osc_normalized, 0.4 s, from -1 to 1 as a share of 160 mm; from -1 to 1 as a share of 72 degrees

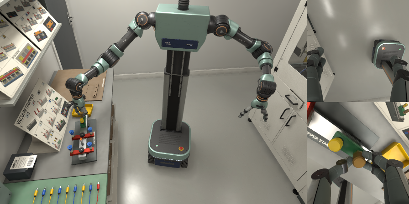R 499 -571 125, -3 -5 -100, -50 -87 6, 16, tips 0 -17 145, 12 16 146, -12 16 146. L 378 502 138, 0 0 -100, 0 -100 0, 126, tips 0 75 145, 12 -74 147, -12 -74 147. Base. Camera 1345 5 1046, -74 -10 -66, -14 99 1

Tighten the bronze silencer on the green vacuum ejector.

[0.007, -0.006, 0.000, -0.001, 0.005, -0.694, 0.98, 0.000, 0.000, 0.000, 0.000, 0.000, 0.000, 0.000, 0.000, 0.000, 0.000, 0.000, 0.000, 0.000, 0.000, 0.000, -1.00, 0.000, 0.000, 0.000, 0.000, 0.000, 0.000, 0.000, 0.000, 0.000, 0.000, 0.000, 0.000]
